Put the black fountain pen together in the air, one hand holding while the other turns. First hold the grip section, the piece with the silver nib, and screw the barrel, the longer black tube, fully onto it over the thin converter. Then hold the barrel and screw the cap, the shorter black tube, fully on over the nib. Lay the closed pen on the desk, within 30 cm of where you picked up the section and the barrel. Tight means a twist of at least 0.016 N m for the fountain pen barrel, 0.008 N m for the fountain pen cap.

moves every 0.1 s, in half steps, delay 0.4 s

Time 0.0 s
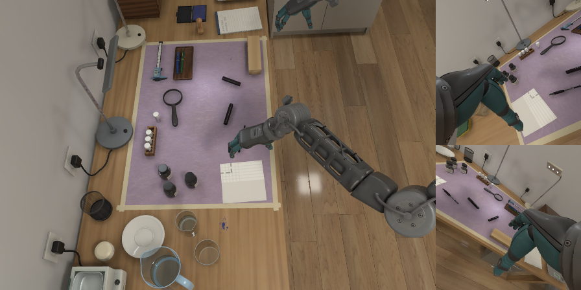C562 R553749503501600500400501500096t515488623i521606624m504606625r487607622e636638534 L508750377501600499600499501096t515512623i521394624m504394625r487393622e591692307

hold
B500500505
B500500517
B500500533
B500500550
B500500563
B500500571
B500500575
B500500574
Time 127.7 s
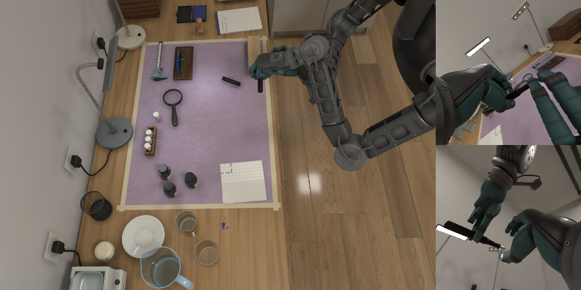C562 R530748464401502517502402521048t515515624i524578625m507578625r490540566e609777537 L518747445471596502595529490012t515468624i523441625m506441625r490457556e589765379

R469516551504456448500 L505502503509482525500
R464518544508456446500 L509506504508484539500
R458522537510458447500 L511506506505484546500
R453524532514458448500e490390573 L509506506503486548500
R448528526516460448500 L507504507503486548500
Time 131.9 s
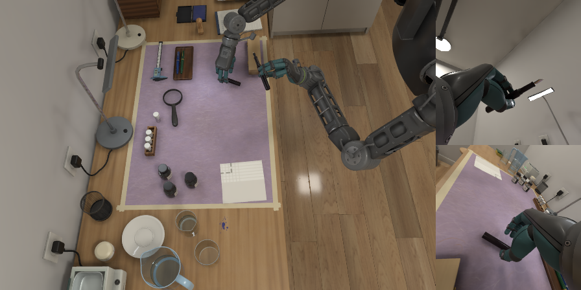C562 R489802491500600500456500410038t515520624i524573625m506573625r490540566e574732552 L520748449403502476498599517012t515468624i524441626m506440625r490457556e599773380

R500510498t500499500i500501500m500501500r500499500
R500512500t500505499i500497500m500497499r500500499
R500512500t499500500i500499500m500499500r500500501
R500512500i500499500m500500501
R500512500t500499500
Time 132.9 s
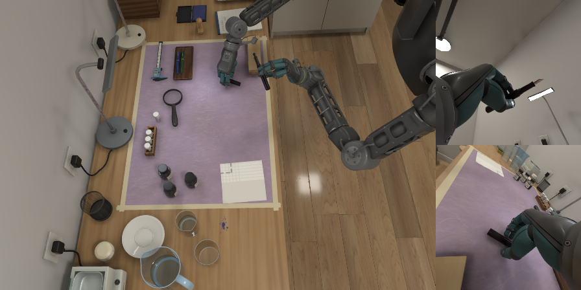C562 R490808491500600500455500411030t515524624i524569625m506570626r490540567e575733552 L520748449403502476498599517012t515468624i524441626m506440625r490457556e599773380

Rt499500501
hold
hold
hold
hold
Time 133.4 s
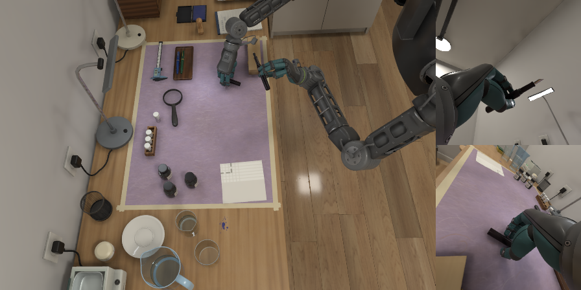C562 R490808491500600500455500411031t515524624i524570625m506570625r490540567e575734552 L520748449403502476498599517012t515468624i524441626m506440625r490457556e599773380

R500500500t499506499i500496500m500495500
hold
Rt500506500i500496500m500495500
Rt500504500i500496500m500495500
Ri500496500m500495500
Rt500504500i500496500m500495500
Rt500504500i500496500m500495500
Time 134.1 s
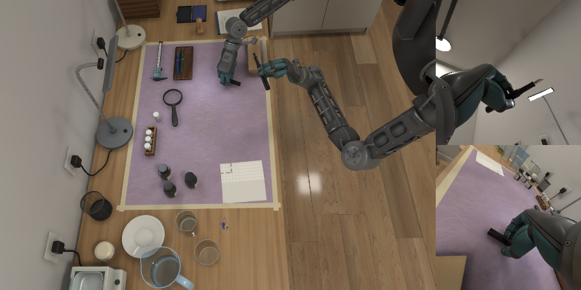C562 R490808491500600500455500411021t515529624i524566625m506565625r490540567e575734552 L520748449403502476498599517012t515468624i524441626m506440625r490457556e599773380

Rt500499500i500495500m500500499
Rt500504499i500499500m500498499r500500499
Rt501510497i499498499m500496498r500500497
Rt502516495i499496498m500493498
Rt502515495i499494498m500493497r500500497
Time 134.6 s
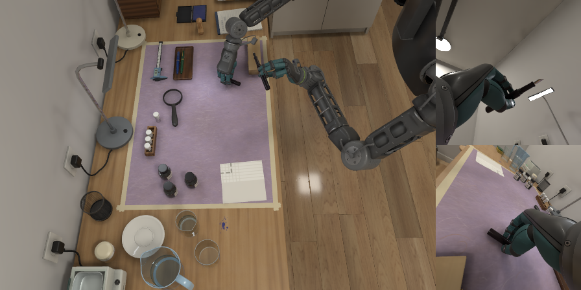C562 R489808491500600500455500411015t515531625i524561626m506561626r490540567e575733552 L520748449403502476498599517012t515468624i524441626m506440625r490457556e599773380

Ri499493498m499492497r500500497
Rr500500497
Rr500500497
Rt501514496r500500497
hold
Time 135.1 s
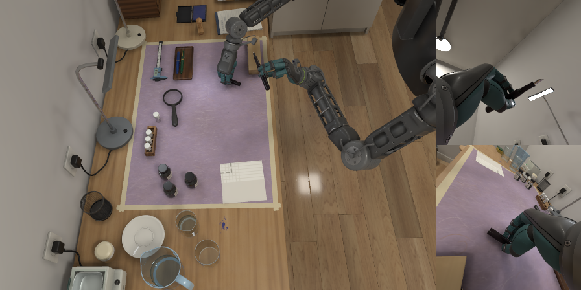C562 R490808491500600500455500411013t515533624i524562625m507561625r490540563e575734552 L520748449403502476498599517012t515468624i524441626m506440625r490457556e599773380

Rr500501497
R500486500
R502464500
R505428503502506502500r500501499
R509394506503520504500
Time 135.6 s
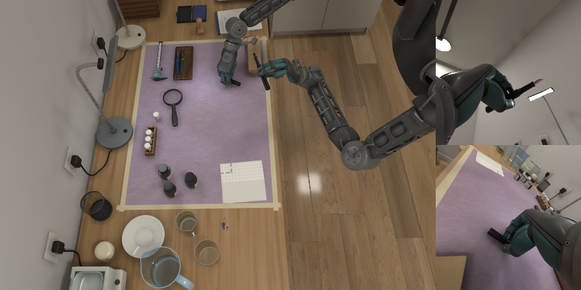C562 R490808491500600500455500411013t515533624i524561625m506560625r490540558e575734552 L520748449403502476498599517012t515468624i524441626m506440625r490457556e599773380

R516372509500530508500e524426569
R525366512492536514500t500514496r500501499e537428576
R533366514487538519500e552436580 Lt503485495i499508497m499505499
R541370512482540524500
R548372507480542532500
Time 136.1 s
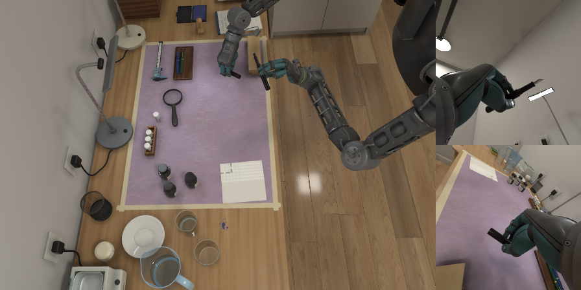C562 R492785492495600501442498418013t515533624i524561625m506560625r490542556e577723561 L520748449403502476498599517012t515468624i524441626m506440625r490457556e599773380

R553376502481544538500
R555390491484544542500 L500500500
R553412478488544543500
R546436467490542541500
R533462461492532532500
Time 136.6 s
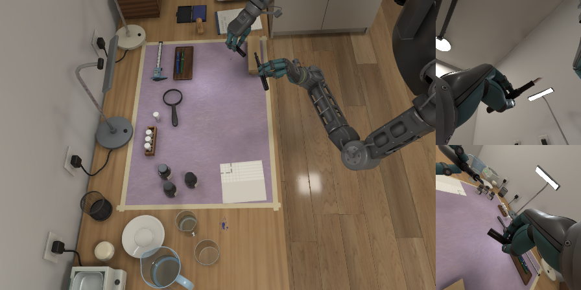C562 R502752494467594493422469446013t514533624i524561625m506560625r490543555e592712580 L520748449403502476498599517012t516467624i525441626m506440626r490457556e599773380

R520484466496520521500
R508496478
hold
hold
hold
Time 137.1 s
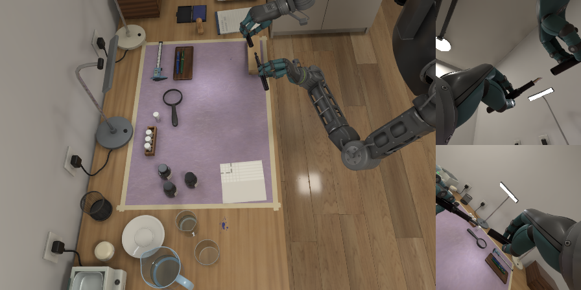C562 R509740487443582500422445469013t514533624i524561625m506560625r490543555e593717579 L520748449403502476498599517012t516467624i525441626m506440626r490457556e599773380

hold
hold
Re501520496
Re505544495
Re506558489
Re508562486
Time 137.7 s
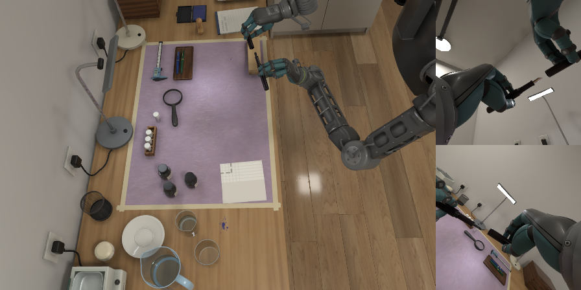C562 R510740486442581500422445470013t514533624i524561625m506560625r490543555e592718578 L520748449403502476498599517012t516467624i525441626m506440626r490457556e599773380

Re509564484
Re510566480
Re512566475
Re513568471 Lt502486496i498509497m500506497
Re514570467
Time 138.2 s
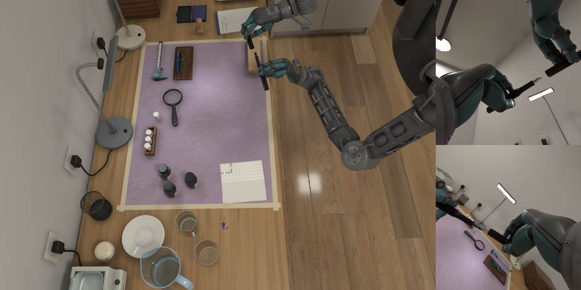C562 R510740486442582500422445470013t514533624i524561625m506560625r490543555e593731576 L520748449403502476498599517012t516467624i525441626m506440626r490457556e599773380

Re515572460
Re516572456
Re516572448
R498500500e519572441
R498500502e520570435
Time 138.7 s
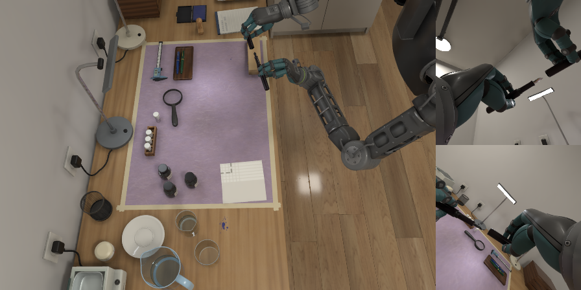C562 R510740486442582500422445470013t514533624i524561625m506560625r490543555e597748569 L520748449403502476498599517012t516468624i524441626m506441625r490457556e599773380

Re521564431
Re515544450
hold
hold
R500498502500502500500
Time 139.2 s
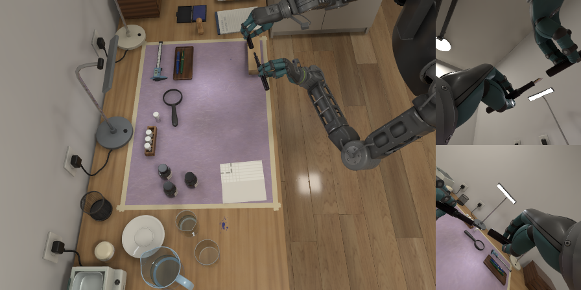C562 R509740486442582500422445470013t514533624i524561625m506560625r490543555e602765554 L520748449403502476498599517012t516468624i524441626m506441625r490457556e599773380

hold
hold
R502502498502498502500
R503502495504496501500
R503502495504496501500
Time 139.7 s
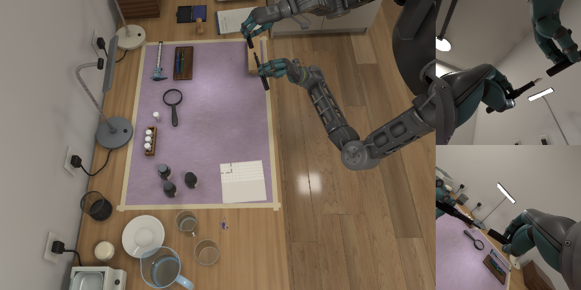C562 R510740487442582500422445470013t514533624i524561625m506560625r490543555e602768551 L520748449403502476498599517012t516468624i524441626m506441625r490457556e599773380

R503502495504496501500
R505502493506496501500
R504500491
R504498489504500499500
R502500489504500501500
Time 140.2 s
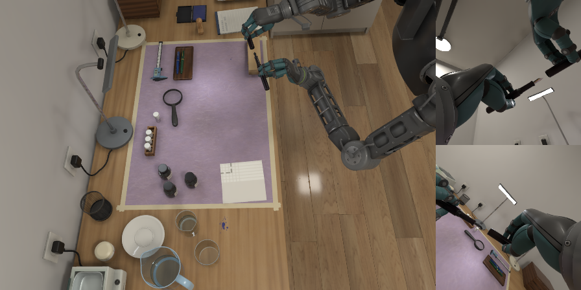C562 R510740486441581501423445467013t514533624i524561625m506560625r490543555e602767552 L520748449403502476498599517012t516468624i524441626m506441625r490457556e599773380

R502500489504500501500
R504500489504500501500
R504498489
R504500487504500501500
R502500489504500501500
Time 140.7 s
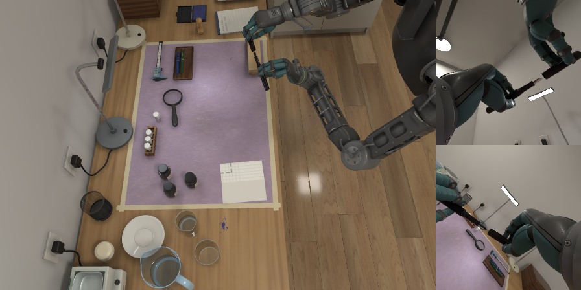C562 R511741483441581504424446464013t514533624i524561625m506560625r490543555e601767550 L520748449403502476498599517012t516468624i524441626m506441625r490457556e599773380

R502500489504500501500
R502500489504500501500
R504500487
R504500487504500501500
R504500489
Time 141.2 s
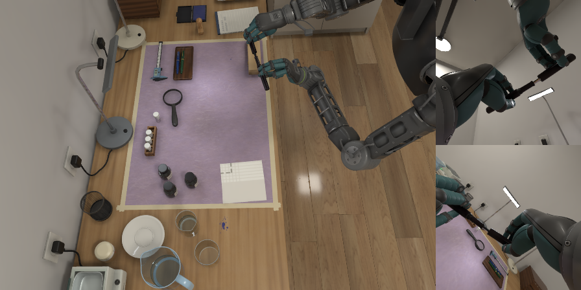C562 R512740481440580507424447462013t514533624i524561625m506560625r490543555e600767549 L520748449403502476498599517012t516468624i524441626m506441625r490457556e599773380

R502500491
R501500496502500500500
hold
hold
hold
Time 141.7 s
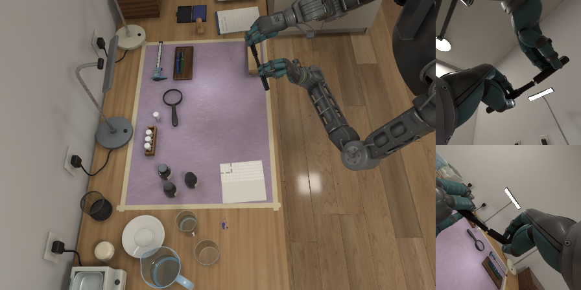C562 R513740478440579509425447460013t514533624i524561625m506560625r490543555e598767547 L520748449403502476498599517012t516468624i524441626m506441625r490457556e599773380

hold
R500502500t502514496i499493498
R500504498
R501504494
R502504491
R504502489
R502502489501500496500
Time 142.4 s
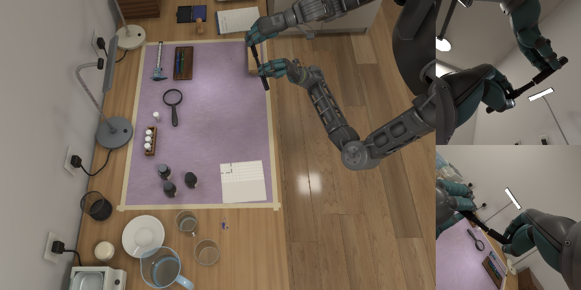C562 R513741478440579510425448460013t515533624i524561625m506560625r490543555e598767546 L520748449403502476498599517012t516468624i524441626m506441625r490457556e599773380

R500500490503504485500
R496498491506508476500
R494496491506508470500
R495498493508508468500
R495498495506508466500
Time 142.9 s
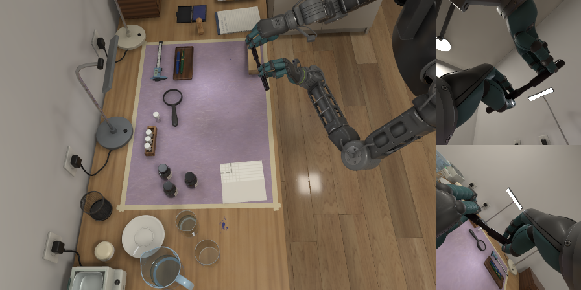C562 R513742475445583512421453461013t515533624i524561625m506560625r490543555e596767543 L520748449403502476498599517012t516468624i524441626m506441625r490457556e599773380

R495500495504510467500
R493500493503508465500
R495500493504508467500e461466469
R502500500499500504500e505504505 L500500500
hold
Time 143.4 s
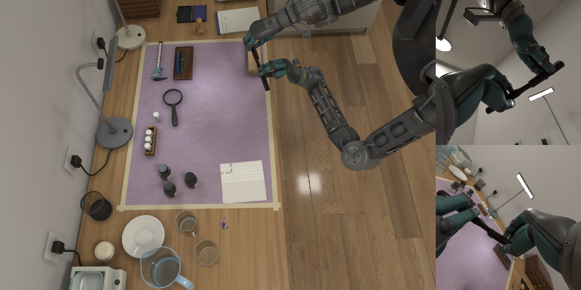C562 R513742474468593519409476465013t514532624i524561625m506560625r490543555e585761533 L520748449403502476498598517012t515468624i524441626m506441625r490457556e599773380

hold
hold
hold
hold
hold
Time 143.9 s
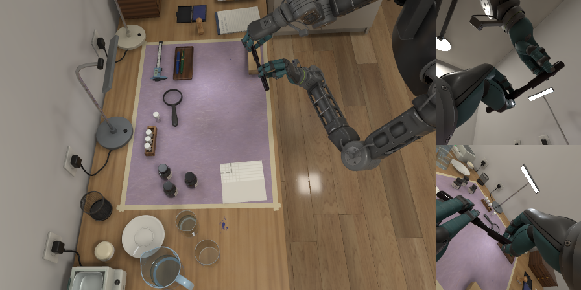C562 R513742474473594520408480466013t515532625i524561625m506560625r490543555e583760531 L520748449403502476498598517012t515468624i524441626m506441625r490457556e599773379

hold
hold
hold
hold
R498500500502500498500
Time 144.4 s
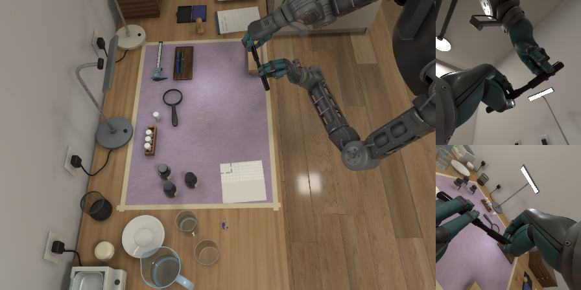C562 R513742474472594520408480466013t515532625i524561625m506560625r490543555e583760531 L520748449403502476498599517012t515468624i524441626m506441625r490457556e599773379

R498498500503500493500
R498498498502502487500
R497500496500504482500e479480484
R495502495501506475500e469466490
R493502497503506471500e464456495
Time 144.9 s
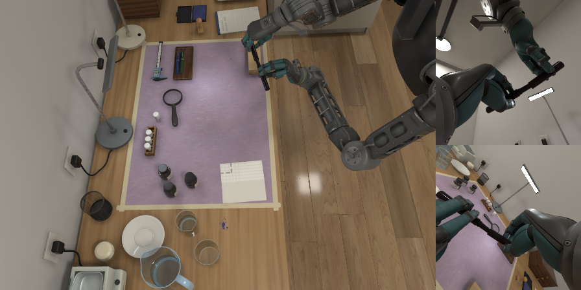C562 R513742474474594521408482466013t515532625i524561625m506560625r490543555e583759531 L520748449403502476498599517012t515468624i524441626m506441625r490457556e599773379

R493502497502506469500e465452497
R495502495501506471500e471456499
R497502493499504476500e477462498
R498504492498504480500e483472497
R500504490497502486500e487480498
